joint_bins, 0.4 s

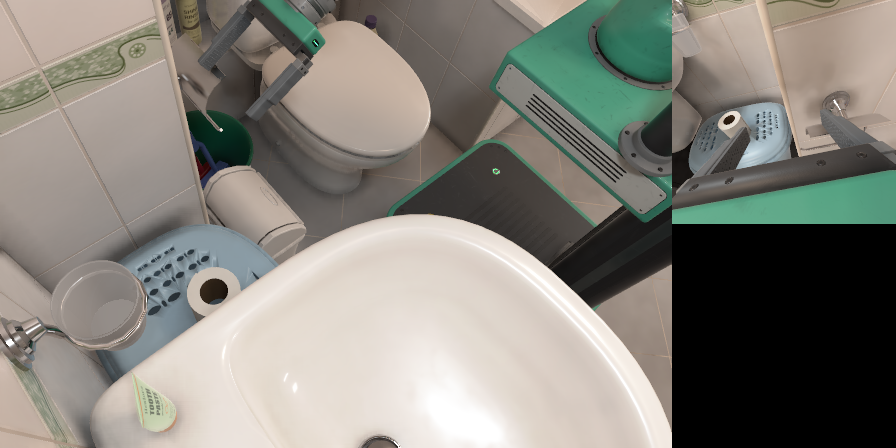R joints -33 36 25 88 -46 -7 134, 410 521 768, -1 85 -53, 100 1 0, 110. Torso joints 423. Camera -53 802 1364, 28 -38 -88, -64 -76 12

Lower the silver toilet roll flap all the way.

139 138 136 128 120 123 108 255 128
